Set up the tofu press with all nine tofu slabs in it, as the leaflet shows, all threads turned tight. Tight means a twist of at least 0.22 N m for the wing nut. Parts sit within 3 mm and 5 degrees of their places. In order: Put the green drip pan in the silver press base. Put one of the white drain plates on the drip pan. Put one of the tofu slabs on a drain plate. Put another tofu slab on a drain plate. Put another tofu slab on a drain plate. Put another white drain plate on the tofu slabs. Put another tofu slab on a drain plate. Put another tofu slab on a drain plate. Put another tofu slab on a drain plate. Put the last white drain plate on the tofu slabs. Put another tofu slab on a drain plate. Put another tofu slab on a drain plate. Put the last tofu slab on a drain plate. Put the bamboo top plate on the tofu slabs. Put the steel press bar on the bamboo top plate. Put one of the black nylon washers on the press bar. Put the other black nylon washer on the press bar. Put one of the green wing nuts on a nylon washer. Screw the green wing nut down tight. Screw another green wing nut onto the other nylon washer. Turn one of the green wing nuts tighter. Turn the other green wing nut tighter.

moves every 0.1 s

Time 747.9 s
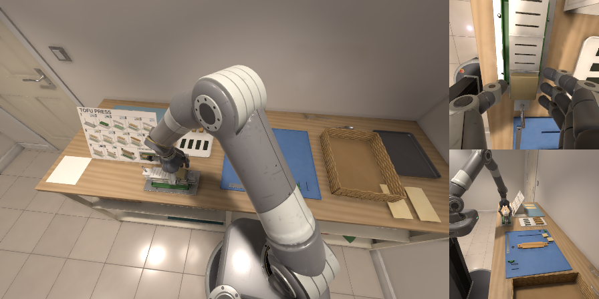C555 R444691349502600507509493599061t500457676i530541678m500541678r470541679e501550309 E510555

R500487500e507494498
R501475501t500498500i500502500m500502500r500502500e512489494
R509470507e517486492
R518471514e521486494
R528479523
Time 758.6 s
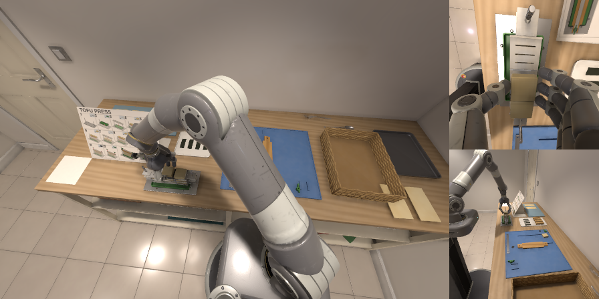C555 R429689351501600507508493599046t500464676i530533678m500534678r470533678e495555309 E510555

R501509500t500501500m500499500
R501504499t500499500i500501500m500501500r500501500
Rt500498500i500503500m500502500r500503500
R500500500t500496500i500504500m500504500r500504500
Rt500495500i500505500m500505500r500505500
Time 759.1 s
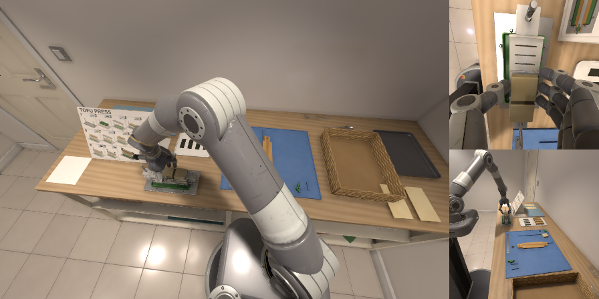C555 R429691351500600507508493599051t500462676i530536678m500536678r470536678e494557310 E510555

Rt500494500i500505500m500505500r500505500
Ri500504500
hold
R500497500
R500485500m500501500r500501500
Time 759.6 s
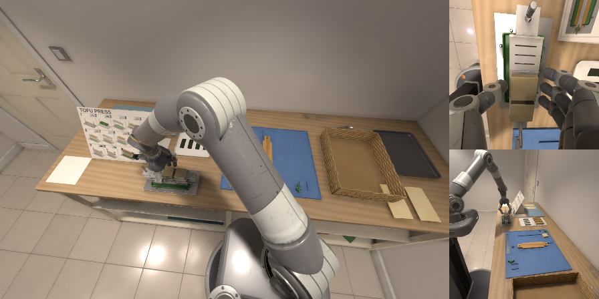C555 R429690351500600507508493599060t500457676i530540678m500540678r470540678e494557309 E510555

R503474502t500498499i500503500m500502500r500502500
R513474509500504500500
R523482518500509501500m500502500r500502500
R532494527499513501500t500499500
R539505531498515501500
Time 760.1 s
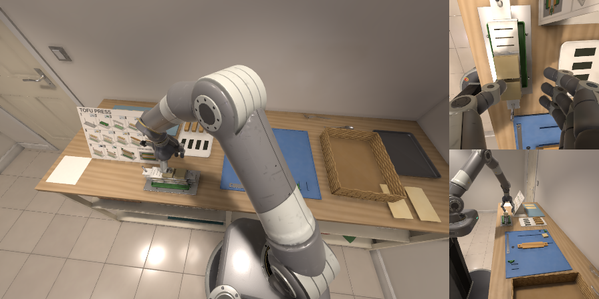C555 R440681360500600507523493597064t500455676i530542678m500542678r470542678e501550309 E510555

R541509533499516502500
R541509533499516502500
R541509532499516501500
R541510533499516501500e518506517
R541509533499517501500e519507517
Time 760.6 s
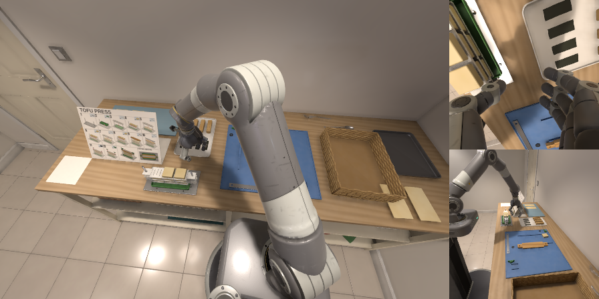C555 R462686378499600505552497585064t500455676i530543678m500542678r470542678e511552317 E510555

R541509533499516501500
R541509533500516501500
R540509532500516502500
R541509533499516501500
R541509533499516501500
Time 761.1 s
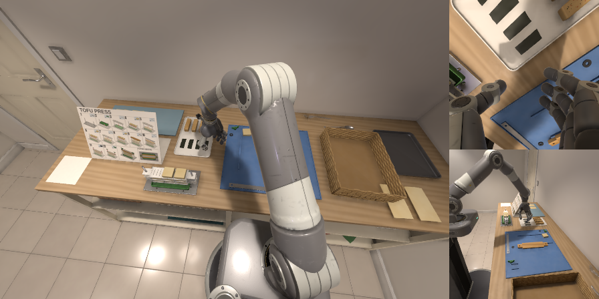C555 R485691396498600503576499565064t500455676i530543678m500542678r470542678e520558326 E510555

R541510533499516501500
R541509533499516501500
R541509532499516501500
R541509532499516501500
R540509533499516501500
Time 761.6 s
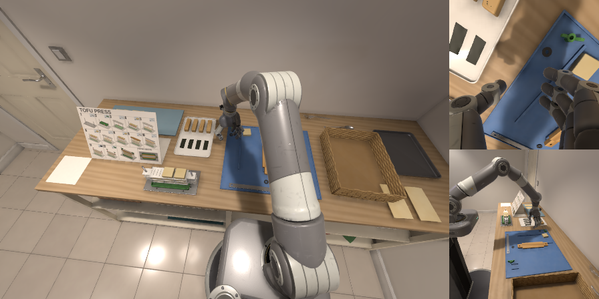C555 R507696414497600501592503539064t500455676i530543678m500542678r470542678e529567335 E510555

R541509533500516501500
R541510533500516501500
R540509532499516501500
R540509532499516500500
R536510529499514500500
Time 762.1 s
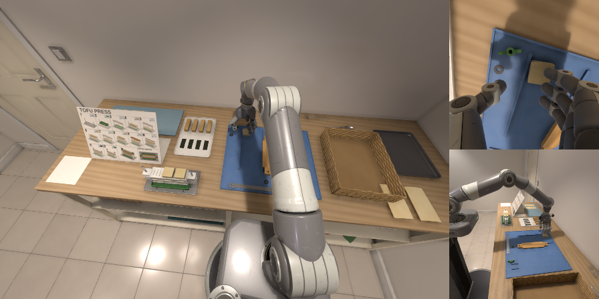C555 R529702432496600500599504509064t500455676i530543678m500542678r470542678e537583344 E510555

R525513520500510501500
R514513511501506500500
R505508504
hold
hold
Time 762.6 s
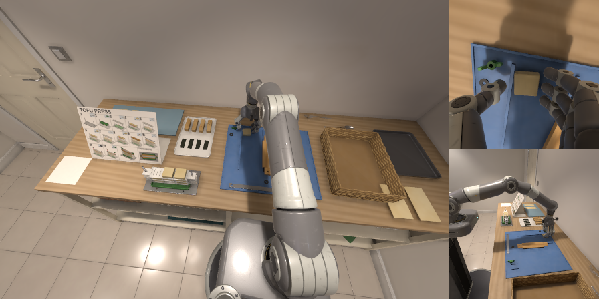C555 R535706436495600500600505502064t500455676i530543678m500542678r470542678e540593348 E510555

hold
hold
hold
R499500500
hold
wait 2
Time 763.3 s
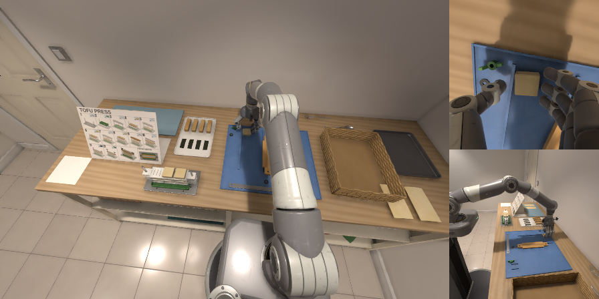C555 R534706436496600500600504502064t500455676i530543678m500542678r470542678e540592348 E510555

R500501500
R500503500
R500505500
R501505500
R501505500
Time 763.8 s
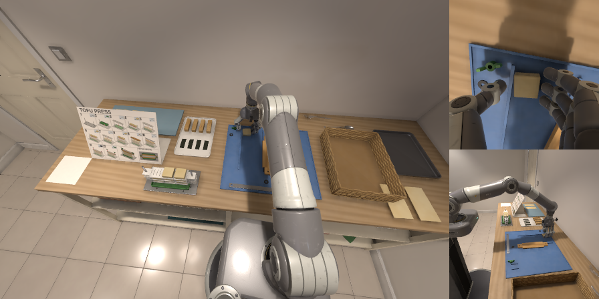C555 R535708436496600500600504502064t500455676i530543678m500542678r470542678e540594348 E510555

R500505500
R500505500
R500505500t500501500i500499500m500499500r500499500
R500505500t500505500i500495500m500495500r500495500
R500505500
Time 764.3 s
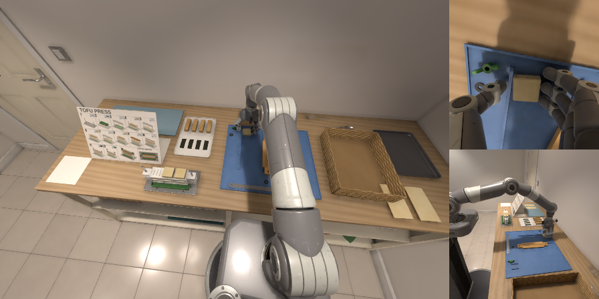C555 R534711436496600500600504502060t500457676i530541678m500540678r470540678e540596349 E510555

R500503500t500505500m500495500r500495500
Rt500505500i500496500m500495500r500495500
Rt500505500i500496500m500501500r500500501
Rt500505500i500496500m500501500r500501500
Rt500501500i500501500m500499500r500499500
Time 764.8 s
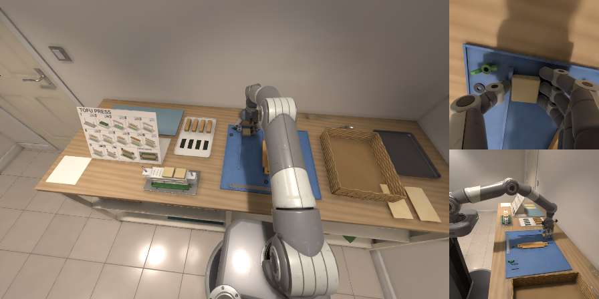C555 R534711436496600500600504502052t500463676i530535678m500539678r470538678e540596349 E510555

Rt500503499i500499500m500495499r500496499
Rt500503499
hold
Rr500497500
Ri500499500
hold
Rt500503500m500497500
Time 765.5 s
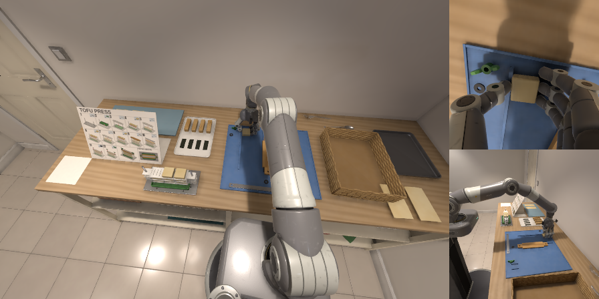C555 R534711436495600500600505502048t500464675i530534678m500536678r470534678e540596349 E510555

R500493500i500499500m500497500
R500481500
R492474494500497500500i500499500m500496500e501478494
R477478483500492500500t500503500i500499500r500498500
R466484476500489500500
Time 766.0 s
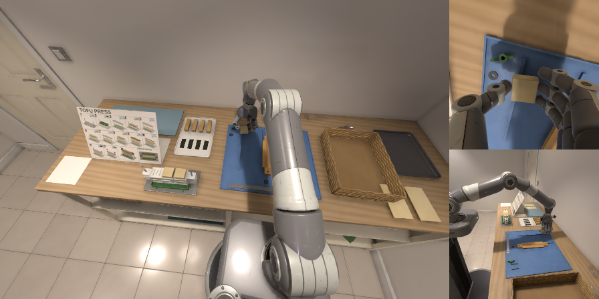C555 R528702432495600501599505510046t500465676i530533678m500535678r470534678e539587346 E510555

R460489472499487500500t500503499i500499500
R458492471499486500500
R459492471500486499500t500502499
R459492471500486499500t500501500
R458492471499485500500i500501500
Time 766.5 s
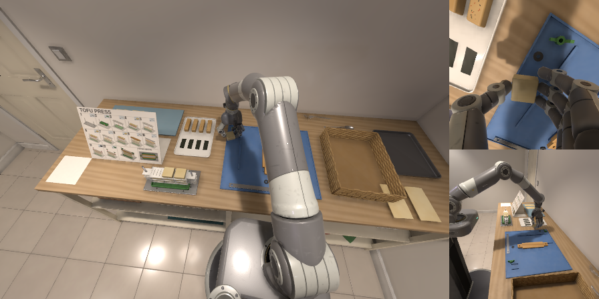C555 R505697416496600499593504536046t500465676i530532678m500534678r470533678e530573339 E510555

R459492471499485500500m500498499
R459492471500486500500t500501500m500498500
R458492471500486500500
R458492471499486500500m500499500
R459492472499486500500t500501500
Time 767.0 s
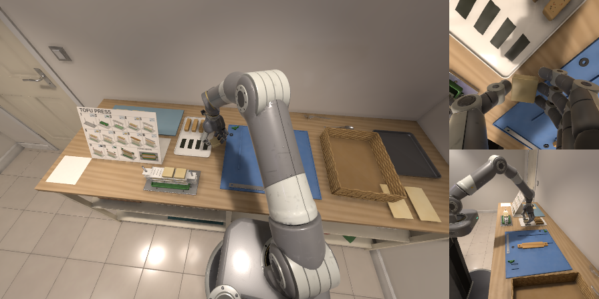C555 R482693400497600498580504560046t500465676i530533678m500534678r470533678e521565331 E510555

R459492471500486500500
R459492471500486500500
R459492471499486500500
R459492471499486500500
R459492471500486500500
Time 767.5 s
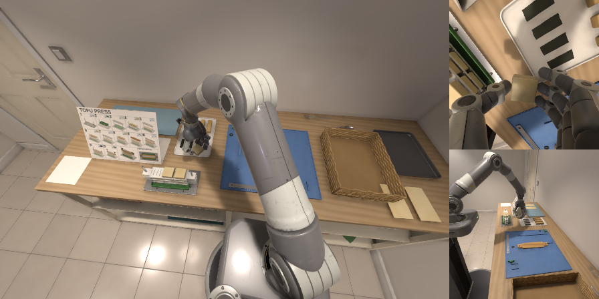C555 R460689384497600497561504579047t500465676i530533678m500534678r470533678e511560325 E510555

R458492471500486500500t500501500
R458492471499486500500e485499492
R459492472499486500500e485501493
R459492471500486500500e484501491
R459492471500486501500
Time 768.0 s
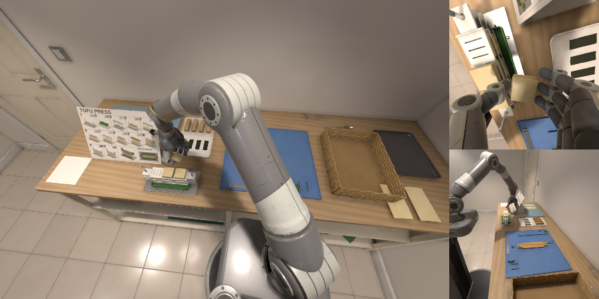C555 R436685368498600497537504593047t500464676i530533678m500534678r470533678e502560319 E510555

R459492471500486501500
R459493471499486500500
R459492472500486500500
R464493475500488500500
R473495480500491500500
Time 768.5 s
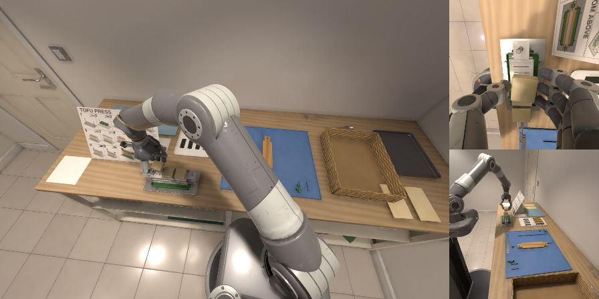C555 R416681354499600496514504599047t500464676i530533678m500534678r470533678e492563314 E510555

R484497488500494501500
R494498496
hold
hold
R500500500
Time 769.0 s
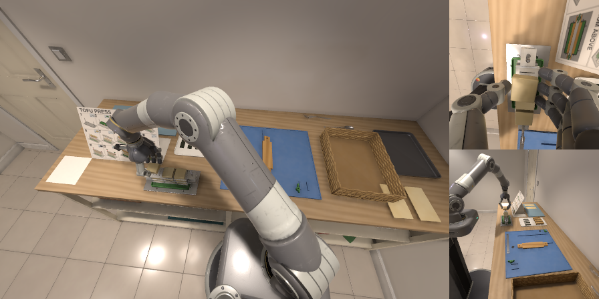C555 R413680352499600496510504599047t500464676i530533678m500534678r470533678e490563313 E510555

R500504501500499499500
R501512502500497499500
R501517502500496499500
R500517503500496499500
R500515502500497500500
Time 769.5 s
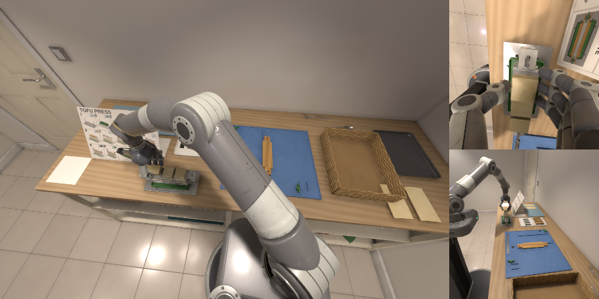C555 R413688353501600496504504600047t500464676i530533678m500534678r470533678e487568315 E510555

R500512501
R501509500t500501500m500499500r500500499
R501505499500500500500t500501500m500499500r500499500
Rt500498500i500502500m500502500r500502500
R500500500t500497500i500503500m500503500r500503500
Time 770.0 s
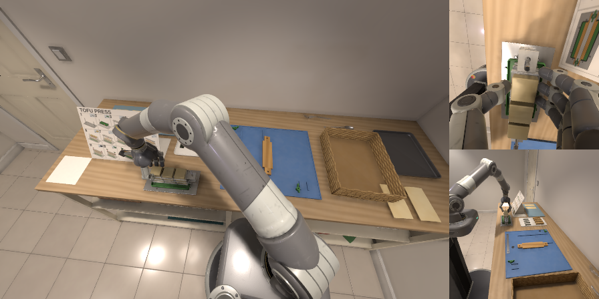C555 R413691353501600496503504600048t500464676i530534678m500535679r470534678e487570316 E510555

R500500500t500495500i500505500m500505500r500505500
Rt500493500i500506500m500506500r500507500
Rm500504500
Rt500496500
hold
R501499500
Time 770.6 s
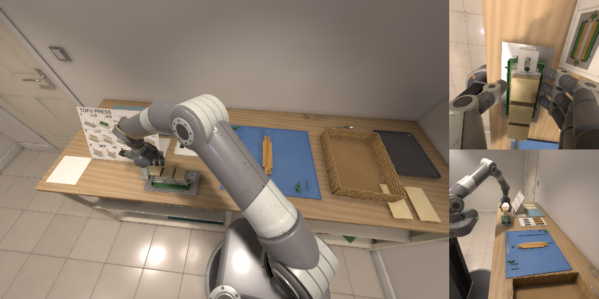C555 R413691353501600496503504600061t500457676i530540678m500541678r470541678e486570316 E510555

hold
hold
hold
R500486500
R503473500t500497500i500503501m500503500r500503500
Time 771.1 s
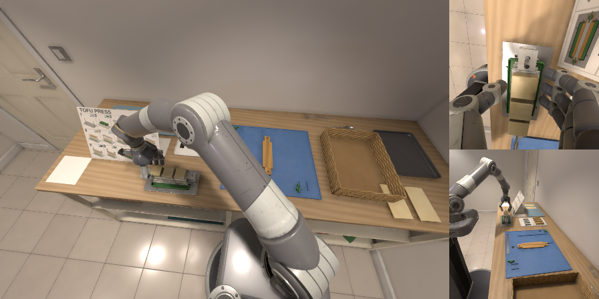C555 R413687353500600496503504600061t500457676i530540678m500541678r470541678e487569315 E510555

R514470502500504500500
R528476506500509499500i500503500
R541486510500513499500t500499500r500501500
R549495512500515500500
R553499512500516500500
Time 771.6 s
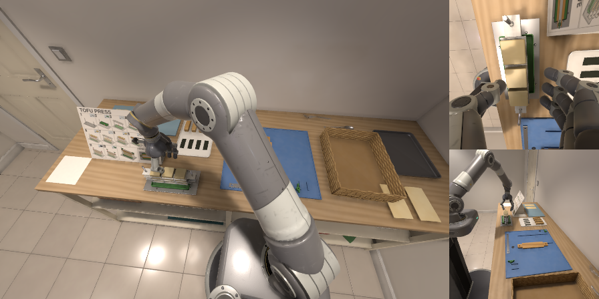C555 R432679357500600497524503597066t500455676i530543678m500543678r470543678e499556313 E510555

R553500512500516499500
R552501512500516499500
R552502512500517499500
R553503513500517499500e525488500
R552503512500516500500
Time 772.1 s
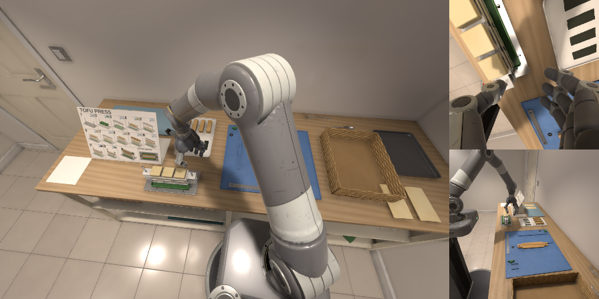C555 R461680364499600497554503584066t500455676i530544678m500543678r470543678e513547312 E510555

R552505512501516500500
R552506512501516499500
R552508512500516499500
R552509512500517500500
R552510512500517500500
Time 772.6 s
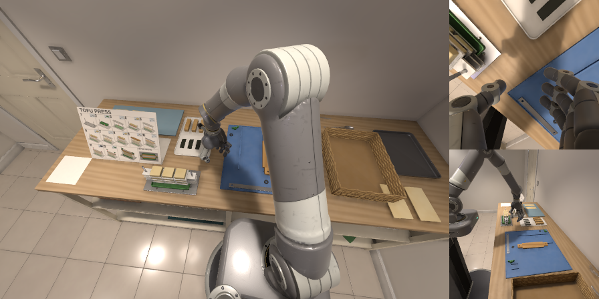C555 R490684370499600498577502563066t500455676i530544678m500543678r470543678e524543312 E510555

R552510512500516500500
R551510512500516500500
R551510512500516500500
R551510512501517499500
R551511512501517499500
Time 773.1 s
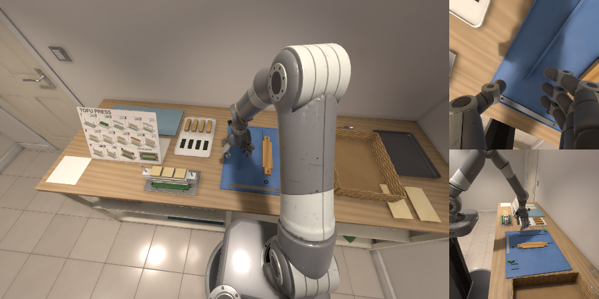C555 R518690377498600499593502536066t500455676i530544678m500543678r470543678e533544315 E510555

R551511511500516500500
R552510512500516500500
R552510512501516500500e523508510
R551510512501516500500e524509510
R551510512501516500500e522510510
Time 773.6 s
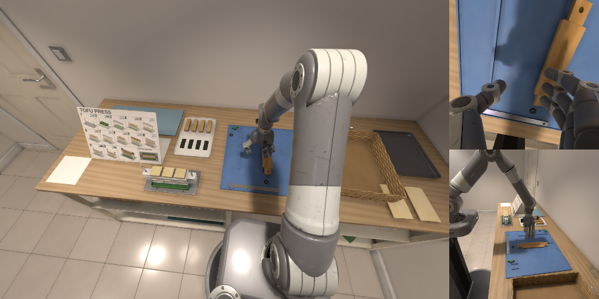C555 R547695384498600500600502506066t500455676i530544678m500543678r470543678e545549321 E510555

R549510512501516500500e520511510
R540508509500513500500
R528506506500509499500
R514503503501505499500
hold
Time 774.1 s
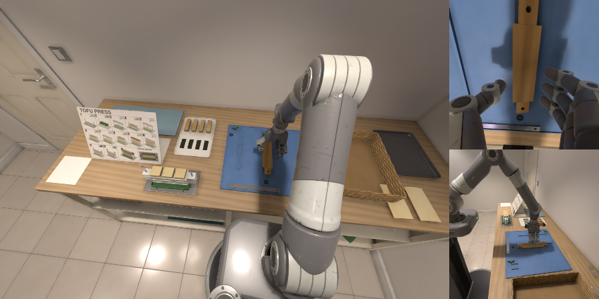C555 R562699387498600501599502488066t500455676i530544678m500543678r470543678e553553325 E510555

hold
hold
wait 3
R500500501
hold
hold
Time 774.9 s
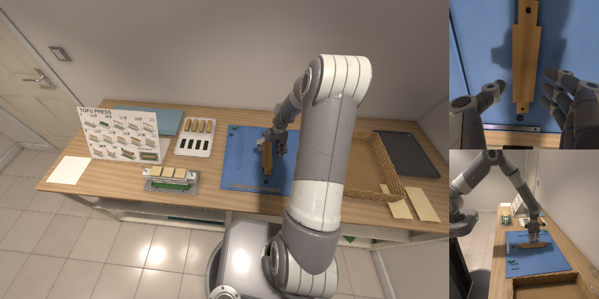C555 R562699388498600501599502488066t500455676i530544678m500543678r470543678e552553325 E510555

hold
R499508500
R499516500499500500500
R499519501
R500518501
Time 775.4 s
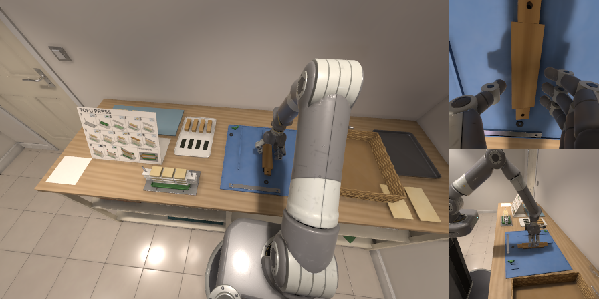C555 R562705388498600500599502488066t500455676i530544678m500543678r470543678e552557328 E510555

R500518500
R500517500
R500513500
R500508500
R500504499
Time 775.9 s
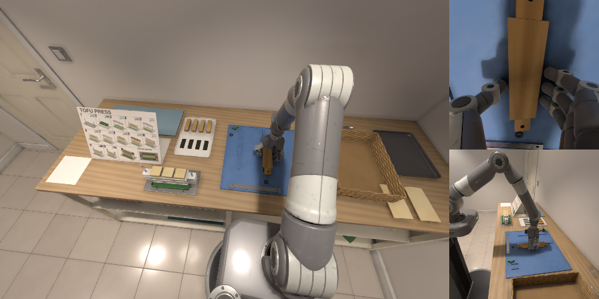C555 R562712388498600500599502488066t500455676i530544678m500543678r470543678e553562332 E510555

hold
hold
Rt500504500i500496500m500496500r500496500
Rt500505500i500490500m500495500r500495500
Rt500505500i500495500r500495500
Rt500505500i500495500m500495500r500495500
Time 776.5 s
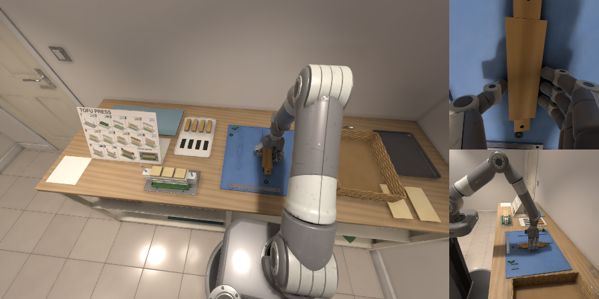C555 R562712388499600501599502488059t500458676i530538678m500540678r470539678e553562332 E510555

Rt500501500i500501500m500495500r500495500
Rm500495500r500499500
Rt500501500i500499500m500499500
R500501500500500501500t500509498i500495499m500497499r500496499
Rt500517496i500491498m500493498r500492498
Rt500522494i500489498m500490498r500489498
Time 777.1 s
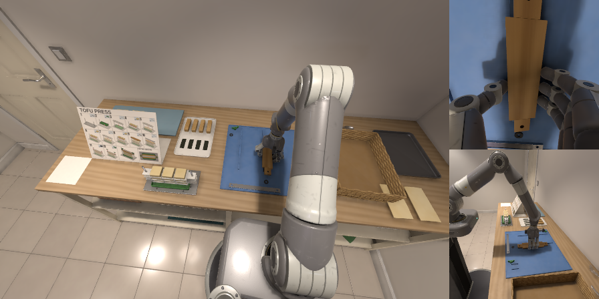C555 R562712388498600500599502488054t500460676i530537678m500538678r470538678e553562332 E510555

hold
Rt500520495m500490498r500489498
Ri500489498
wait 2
R499487500
R497475499500499500500
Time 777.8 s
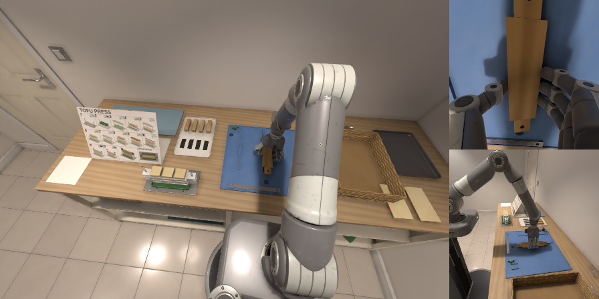C555 R562709388498600500599502488053t500461675i530537678m500537678r470537678e553561331 E510555

R486470496501495500500
R472474491501490499500
R460479488501486499500
R454484487501484499500
R453486486501483498500
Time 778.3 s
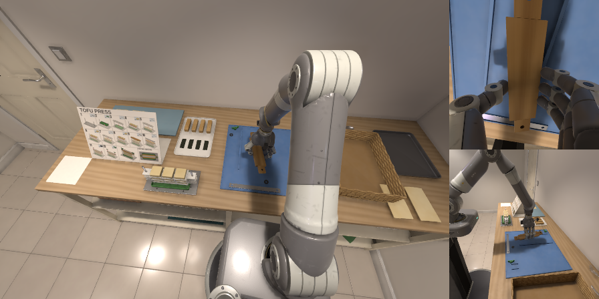C555 R543697382499600503599500511053t500461675i530537678m500537678r470537678e544550322 E510555

R453486486501483498500e481487485
R452486486501483499500e483488485
R453486486501483499500
R453487486501483499500
R453487486501483499500
